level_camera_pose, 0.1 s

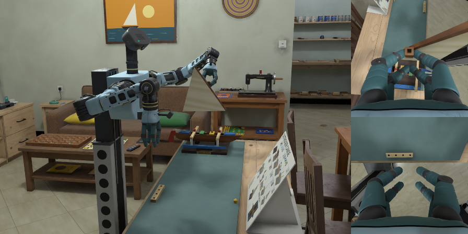R -103 424 1389, 0 100 0, -21 0 -98, 26, tips 19 -21 131, 19 21 131, -19 21 131, -19 -21 131. L 185 297 2080, -15 74 -66, -99 -9 12, 9, tips 18 12 130, 19 -13 131, -19 -5 130, -19 5 130. Base. Camera 687, 0 23 97, 100 2 0
R474606597500600500479500402026t500500500i500500500m500500500r500500500 L546574770485574434401491512009t500500500i500500500m500500500r500500500 B500500500

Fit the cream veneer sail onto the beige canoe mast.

Rr500499500 L552578774485574435402499521000t500476487i500538474m500532475r500468475
